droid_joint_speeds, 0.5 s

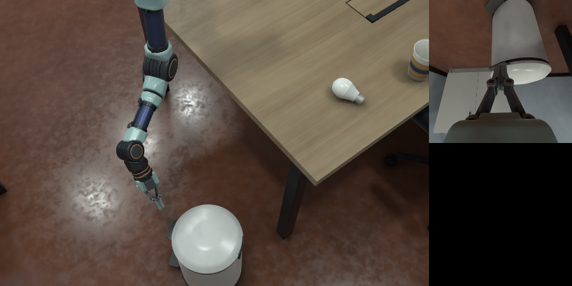R joints 56 -2 77 34 -58 -69, 306 -252 408, 57 0 -82, 0 100 0, 0. Torso joints 27. Base. Camera 991 -418 1877, -45 27 -85, 57 82 -4

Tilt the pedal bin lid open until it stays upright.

[-0.07, 0.43, -1.19, 0.54, 0.62, -0.68, 1.00, 0.000, 0.000, 0.000, 0.000]
